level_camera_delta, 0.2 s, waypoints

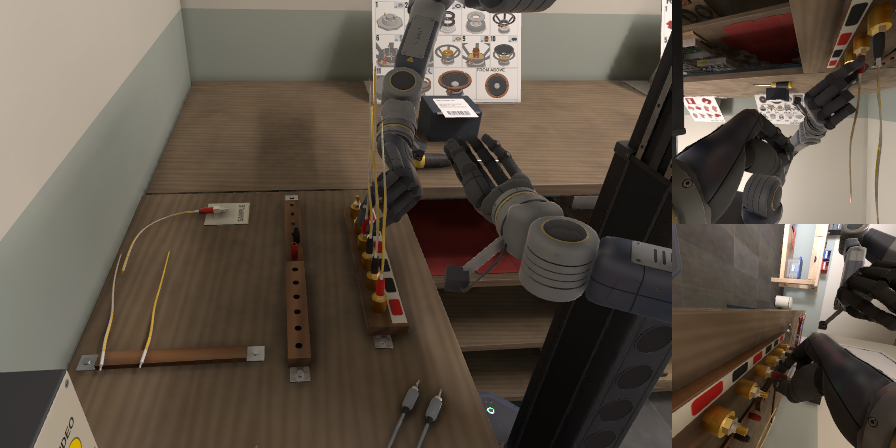R 64 428 646, -63 61 -47, 60 0 -80, 1, tips 15 35 124, 16 58 126, 7 45 65, -10 42 58, -21 41 53. L 173 296 635, -46 -46 76, -39 -66 -64, 0, tips 15 -41 123, 22 -51 126, 4 -50 125, -12 -51 122, -27 -53 109. Base. Camera 493, 2 56 83, 100 -3 0

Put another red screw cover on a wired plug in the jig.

R500499500500492500501t500499500i500501500m500500498r500501498l500501498 L500500500500500500500t500498499i499503499m500501500r500500500l500500500 B500500500
